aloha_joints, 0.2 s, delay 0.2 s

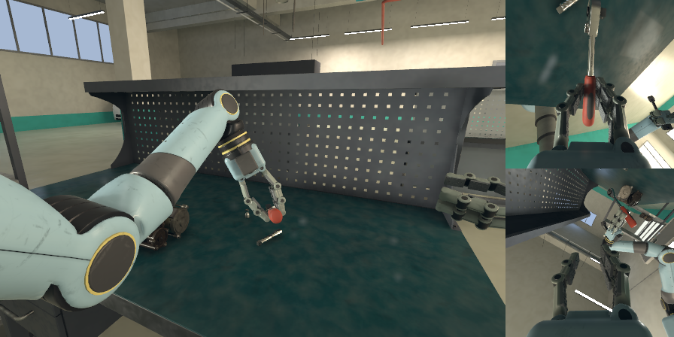R joints 43 6 54 98 -79 -113, 651 -75 222, 24 97 8, -86 25 -45, 38. L joints 46 10 74 38 -108 -136, 610 214 138, 13 -47 -88, 54 -71 45, 19. Torso joints 422. Head 26 16. Camera 159 41 367, 87 42 -27, 44 -90 0
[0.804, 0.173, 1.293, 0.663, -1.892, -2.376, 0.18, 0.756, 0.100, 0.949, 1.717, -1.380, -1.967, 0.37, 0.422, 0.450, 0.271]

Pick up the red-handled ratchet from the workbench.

[0.923, 0.085, 1.132, 0.832, -1.865, -2.142, 0.00, 0.756, 0.101, 0.950, 1.717, -1.380, -1.967, 0.37, 0.422, 0.450, 0.272]
